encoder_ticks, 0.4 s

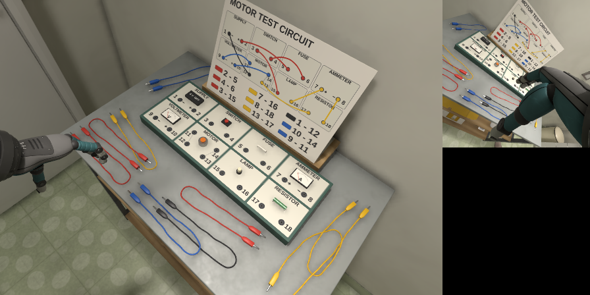R joints -30 -7 5 108 -26 50 46, 421 195 312, 0 0 -100, 100 0 0, 81, tips 13 -10 103, 18 89 104, 3 90 105. Torso joints 541. Base. Camera 464 -123 744, 36 40 -84, 79 -62 4
1706,1971,2100,3276,1753,2617,2576,81,13,-10,103,18,89,104,3,90,105,541,0,0,2048

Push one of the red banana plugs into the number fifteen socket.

1707,1973,2099,3275,1755,2616,2574,81,13,-10,103,18,89,104,3,90,105,541,72,-26,2083
